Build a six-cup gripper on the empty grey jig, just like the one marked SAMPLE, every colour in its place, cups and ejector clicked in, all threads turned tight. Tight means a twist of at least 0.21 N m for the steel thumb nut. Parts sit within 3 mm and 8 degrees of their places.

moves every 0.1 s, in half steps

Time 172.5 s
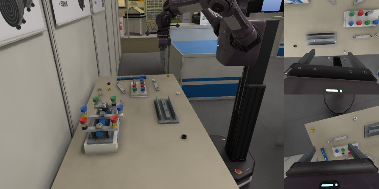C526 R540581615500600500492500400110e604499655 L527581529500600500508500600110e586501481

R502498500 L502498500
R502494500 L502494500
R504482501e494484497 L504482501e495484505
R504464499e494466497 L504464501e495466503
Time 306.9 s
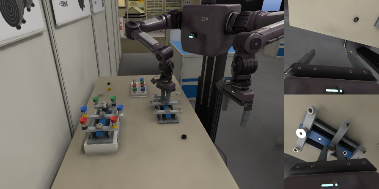C526 R531638506501600500447500585027e485541557 L588609416500600500480500598110e655516438

R502500502500612500500e500500498
R502500502500612500500
R502500502500614500500e503500496
R502500502500612500500e503498494
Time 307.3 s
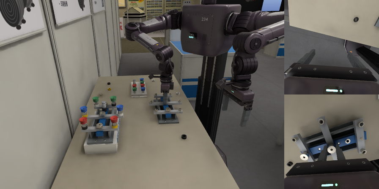C526 R531638506500600499530501595027e485542557 L588609416500600500480500598110e655516438

R502500500500612500500e501498496
R502500500500612498500e503502496
R502500500500612500500e503496492
R502500500500612500500e503496492
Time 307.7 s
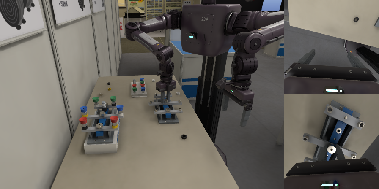C526 R531638506499600499591501540027e485542556 L588609416500600500480500598110e655516438

R502500500500612500500
R502500500500612500500
R500500500498604500500e501524508
R500500500498584500500e500500500
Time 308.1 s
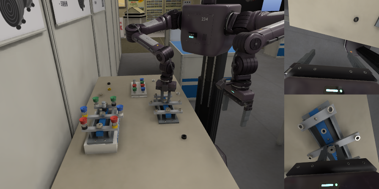C526 R531639506499600500592501460027e485545558 L588609416500600500480500598110e655516438

R500500500498556500500e501486492
R500500500500526500500
hold
hold
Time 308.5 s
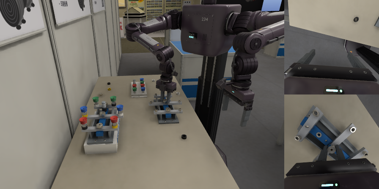C526 R531639506500600500578501437027e485544557 L588609416500600500480500598110e654516438

R500500502500500500500
hold
hold
hold
R500498502500500500500
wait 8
R500498502500500500510
R500498502500500500508
hold
hold
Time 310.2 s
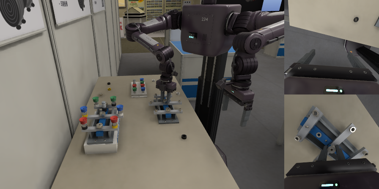C526 R531639506500600500578501437027e485544557 L588609416500600500480500598110e655516438

hold
R501500504
R501500504498484500500
R502500502498458500500
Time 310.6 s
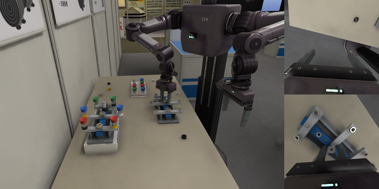C526 R531639506500600500581500441035e485543557 L588609416500600500480500598110e655516438

R500498502500430500500
R500498502500406500500e502476488
R500500502500394500500
R502500502500388500500
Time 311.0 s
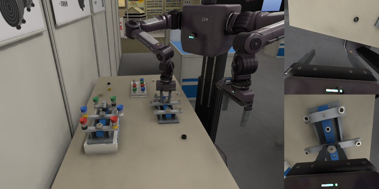C526 R531639506500600500600500503035e485539555 L588609416500600500480500598110e655516438

R502498502498388500500e504466486
R499498504498388500500
R499498504500388500500
R502500502500388500500
